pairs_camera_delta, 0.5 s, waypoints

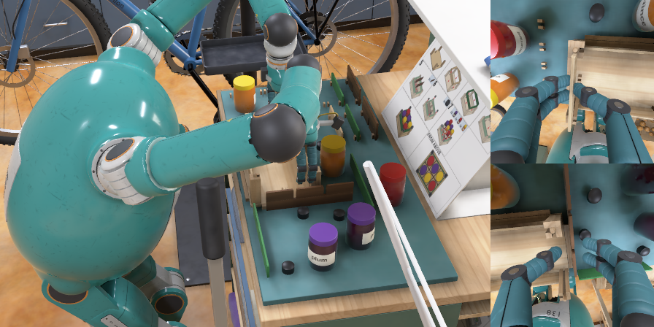R 125 17 1508, 5 84 54, 10 53 -84, 28, tips 0 -23 145, 12 22 147, -12 22 146. L 79 -124 1672, 1 70 72, 14 71 -69, 0, tips 0 8 144, 12 -8 146, -12 -8 146. Base. Camera 1935, -4 -79 -62

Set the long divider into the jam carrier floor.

R: position x=+1 y=+23 z=+13 rotation rx=-0.1 ry=-1.2 rz=-0.9 grip=-9 thumb thumb_x=+0 thumb_y=+5 thumb_z=+0 index index_x=+0 index_y=-5 index_z=+0 middle middle_x=+0 middle_y=-4 middle_z=+0 | L: position x=+1 y=+20 z=+16 rotation rx=+0.0 ry=+0.0 rz=+0.1 thumb thumb_x=+0 thumb_y=-25 thumb_z=-15 index index_x=+0 index_y=+20 index_z=-11 middle middle_x=+0 middle_y=+21 middle_z=-10 | base forward=+0 left=+0 turn_left=+0.0
